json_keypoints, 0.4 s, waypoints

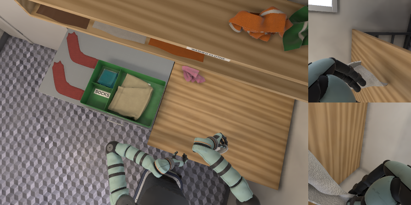R 569 -126 1113, -17 -81 -56, 97 -3 -25, 0, tips 12 29 106, 18 42 105, 4 42 106. L 432 47 972, 64 -2 -77, 3 100 0, 30, tips 12 -18 105, 18 -61 106, 4 -60 106. Base. Camera 452 220 2073, 19 8 -98, 38 -93 0
{"right": {"points": [589.3, -28.1, 1179.8, 559.2, -125.5, 1115.7, 578.5, -126.1, 1110.6], "thumb": [11.9, 29.1, 105.8], "index": [18.4, 41.6, 105.4], "middle": [4.0, 41.7, 106.4]}, "left": {"points": [355.1, 49.8, 1063.8, 433.1, 72.5, 972.0, 431.4, 22.4, 971.9], "thumb": [12.3, -17.7, 104.7], "index": [18.0, -60.5, 105.7], "middle": [3.6, -60.3, 105.6]}, "base": [0.0, 0.0, 0.000]}

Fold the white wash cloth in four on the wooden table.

{"right": {"points": [589.4, -28.0, 1179.9, 559.1, -125.4, 1115.9, 578.6, -126.0, 1110.8], "thumb": [16.8, 65.1, 87.8], "index": [14.5, 20.1, 93.5], "middle": [4.3, 29.0, 98.8]}, "left": {"points": [355.2, 47.9, 1063.3, 433.1, 69.8, 971.5, 431.5, 21.5, 971.3], "thumb": [12.2, -17.8, 104.7], "index": [18.0, -58.5, 105.7], "middle": [3.6, -59.3, 105.6]}}
